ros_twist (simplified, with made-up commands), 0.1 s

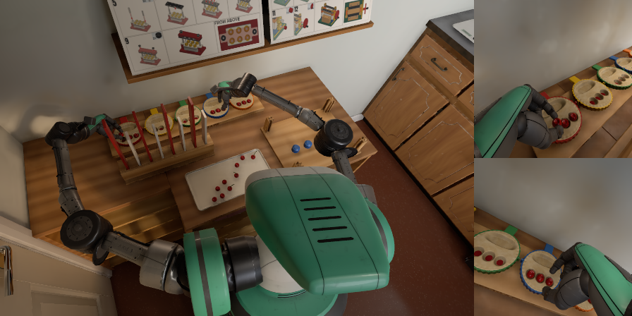R 709 24 95, -2 14 -99, 99 10 0, 14, tips 15 27 124, 15 67 125, 6 44 74, -10 40 66, -21 39 59. L 643 427 74, -6 -56 -83, -99 11 0, 5, tips 16 -32 124, 16 -60 125, 7 -45 64, -10 -42 57, -22 -41 52. Base. Camera -6 211 923, 47 -20 -86, -24 -97 9

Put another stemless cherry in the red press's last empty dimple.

right_twist: {linear: {x: -0.031, y: 0.022, z: -0.164}, angular: {x: 0.00, y: 0.00, z: 0.00}}
right_gripper: {position: 0.014}
right_thumb: {thumb_x: 0.000, thumb_y: 0.000, thumb_z: 0.000}
right_index: {index_x: 0.000, index_y: 0.000, index_z: 0.000}
right_middle: {middle_x: 0.000, middle_y: 0.000, middle_z: 0.000}
right_ring: {ring_x: 0.000, ring_y: 0.000, ring_z: 0.000}
right_little: {little_x: 0.000, little_y: 0.000, little_z: 0.000}
left_twist: {linear: {x: 0.003, y: 0.001, z: -0.076}, angular: {x: 0.00, y: 0.00, z: 0.00}}
left_gripper: {position: 0.000}
left_thumb: {thumb_x: 0.000, thumb_y: 0.000, thumb_z: 0.000}
left_index: {index_x: 0.000, index_y: 0.000, index_z: 0.000}
left_middle: {middle_x: 0.000, middle_y: 0.000, middle_z: 0.000}
left_ring: {ring_x: 0.000, ring_y: 0.000, ring_z: 0.000}
left_little: {little_x: 0.000, little_y: 0.000, little_z: 0.000}
cmd_vel: {linear: {x: 0.000, y: 0.000}, angular: {z: 0.00}}
